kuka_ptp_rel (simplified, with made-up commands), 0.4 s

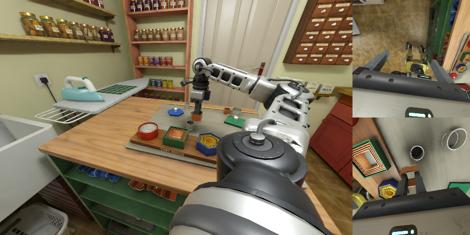R joints 80 108 -66 101 -83 104 -12, 253 -555 123, 0 1 -100, 12 -99 -1, 19. L joints 167 10 -147 58 -18 116 -156, 366 170 456, 0 0 -100, 0 -100 0, 110. Torso joints 461. Base. Head -59 30. Camera 86 -78 384, 44 -75 -49, -86 -51 0

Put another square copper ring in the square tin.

R: PTP_REL {A1 0.72, A2 -6.59, A3 2.54, A4 13.47, A5 3.11, A6 0.87, A7 16.62}
R: GRIP(19.6)
L: PTP_REL {A1 0.11, A2 0.11, A3 -0.02, A4 0.41, A5 0.00, A6 -0.26, A7 0.07}
SET_torso({t1 1.1})
